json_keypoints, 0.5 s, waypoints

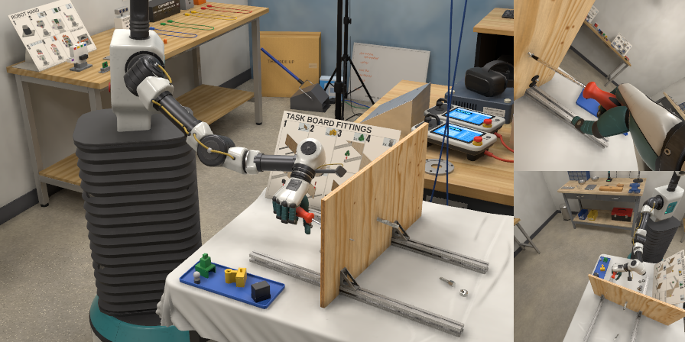R 414 -675 868, -17 -21 -96, -56 -78 27, 0, tips 53 18 120, 18 27 90, 6 35 68, -9 34 62, -24 37 53. Base. Camera 180 -2319 1853, 8 90 -44, 99 -11 -3
{"arm": {"points": [434.4, -650.0, 983.5, 419.8, -667.4, 865.3, 408.6, -683.0, 870.6], "thumb": [52.7, 18.3, 120.0], "index": [18.0, 27.2, 89.7], "middle": [5.6, 34.7, 68.0], "ring": [-8.7, 33.9, 61.6], "little": [-24.2, 36.6, 53.0]}, "base": [0.0, 0.0, 0.000]}

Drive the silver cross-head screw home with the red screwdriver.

{"arm": {"points": [426.6, -667.3, 986.5, 434.5, -655.6, 866.9, 421.1, -671.0, 866.2], "thumb": [52.2, 17.9, 120.2], "index": [17.8, 26.4, 89.2], "middle": [5.8, 36.2, 64.8], "ring": [-10.7, 37.9, 59.6], "little": [-22.6, 37.8, 53.1]}}
